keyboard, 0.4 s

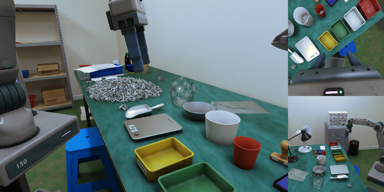R -7 56 392, 19 98 0, -16 3 -99, 71. Camera 389, -1 32 95, 100 4 0

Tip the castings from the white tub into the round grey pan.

> d80 f40 w39 i1 q6 l6 x22
